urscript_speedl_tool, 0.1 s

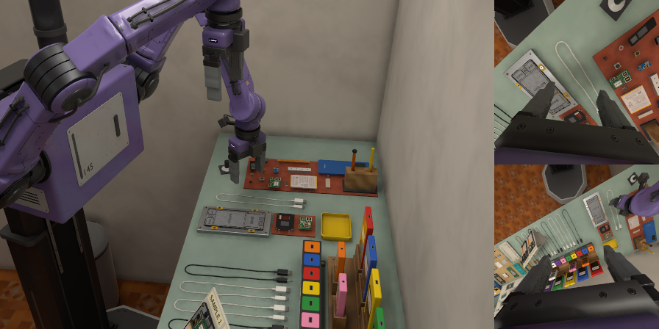R -44 462 971, 0 100 0, 39 0 92, 94. L 0 851 1212, 0 100 0, 80 0 61, 77. Base. Camera 955, 0 56 83, 100 0 0

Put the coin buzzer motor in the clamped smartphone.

speedl(in_tool([0.000, 0.000, 0.000, 0.00, 0.00, 0.00]), a=5) # right
rq_move(0) # right
speedl(in_tool([0.075, 0.067, 0.049, 0.00, 0.01, 0.64]), a=5) # left
rq_move(113) # left
set_base([0.000, 0.000, 0.00])
